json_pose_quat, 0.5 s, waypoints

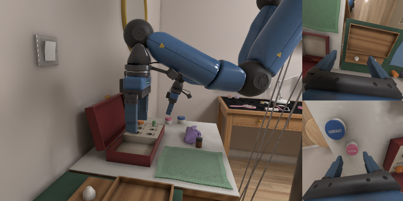R 525 -332 81, 25 0 -97, -1 100 0, 62. L 531 352 233, 0 0 -100, 0 100 0, 94. Base. Camera 388 845 404, 21 -96 -21, -98 -22 3
{"right": {"position": [0.525, -0.332, 0.081], "rotation": [0.126, -0.004, 0.992, 0.000], "gripper": 0.062}, "left": {"position": [0.531, 0.352, 0.233], "rotation": [0.000, 0.000, 1.000, 0.000], "gripper": 0.094}, "base": [0.000, 0.000, 0.000]}

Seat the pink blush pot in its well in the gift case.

{"right": {"position": [0.528, -0.331, 0.040], "rotation": [0.130, -0.004, 0.992, 0.000]}, "left": {"position": [0.531, 0.353, 0.233]}}
